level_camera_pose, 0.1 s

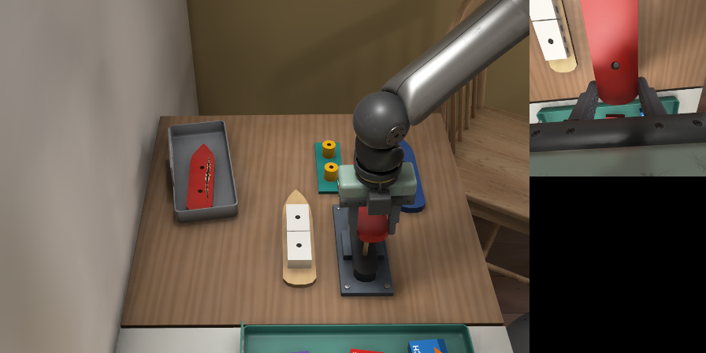R 158 786 708, 4 100 4, 100 -4 0, 49. Base. Camera 929, -1 69 72, 100 2 0
R540697427504600504600496500049 B500500500

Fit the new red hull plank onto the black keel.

R539698427504600504600496500039
